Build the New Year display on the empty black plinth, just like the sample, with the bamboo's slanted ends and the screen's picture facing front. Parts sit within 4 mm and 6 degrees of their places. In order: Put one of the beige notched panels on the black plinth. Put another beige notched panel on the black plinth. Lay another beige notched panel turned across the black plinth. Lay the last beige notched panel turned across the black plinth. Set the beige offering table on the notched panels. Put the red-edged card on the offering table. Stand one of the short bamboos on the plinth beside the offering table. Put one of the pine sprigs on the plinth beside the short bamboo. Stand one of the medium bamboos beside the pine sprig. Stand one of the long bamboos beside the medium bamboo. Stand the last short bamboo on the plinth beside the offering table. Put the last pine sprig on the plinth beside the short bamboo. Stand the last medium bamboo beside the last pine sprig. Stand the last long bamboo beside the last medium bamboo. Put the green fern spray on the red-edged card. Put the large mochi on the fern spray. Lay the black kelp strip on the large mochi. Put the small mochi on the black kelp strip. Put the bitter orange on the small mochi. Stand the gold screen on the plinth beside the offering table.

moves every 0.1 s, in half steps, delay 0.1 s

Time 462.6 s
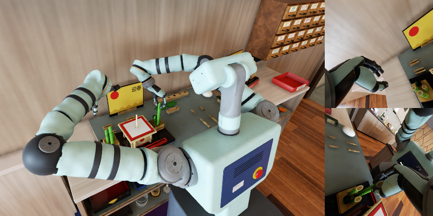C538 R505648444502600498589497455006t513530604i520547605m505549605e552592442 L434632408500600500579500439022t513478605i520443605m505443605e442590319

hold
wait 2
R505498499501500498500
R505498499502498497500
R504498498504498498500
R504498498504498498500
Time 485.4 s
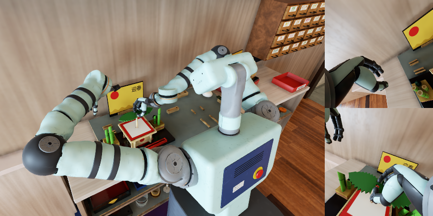C538 R478648424455586475447498585009t514523591i515552592m505537556e568585453 L434632408500600500579500439022t513478605i520443605m505443605e442590319

R503534499
R503544499
R503550499
R504550500t501501499m500500501
R504548500
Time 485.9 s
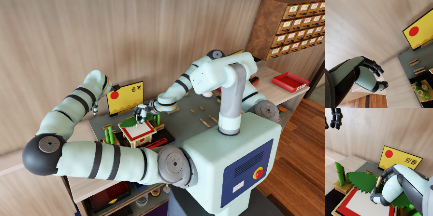C538 R477659424455586475447498585009t514523591i515552592m505537556e564591454 L434632408500600500579500439022t513478605i520443605m505443605e442590319

R503536499
R504524498
R504512498
R503502499
hold
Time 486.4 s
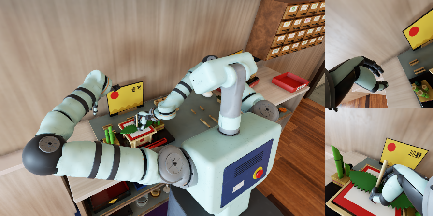C538 R478669424455586475447498585009t515523591i515552592m505537557e562597455 L434632408500600500579500439022t513478605i520443605m505443605e442590319

hold
hold
R503498499500496500500
R503498499500490500500
Rt500501500i500499500
Rt500499500i500501500
